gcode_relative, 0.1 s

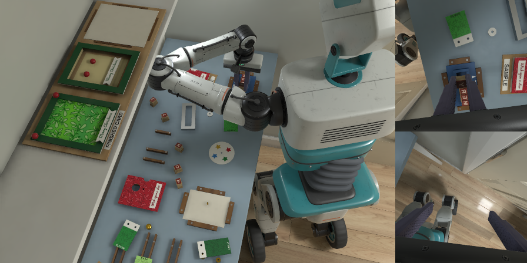R 293 -230 270, 0 0 -100, 0 -100 0, 128. L 334 210 76, 0 1 -100, 39 92 1, 21. Base. Camera -575 452 1313, 52 -3 -86, -16 -99 -6

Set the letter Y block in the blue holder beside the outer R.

T2 G91 G1 X0.7 Y0.8 Z0.1 A-0.4 B0.1 C-0.3 S0.0
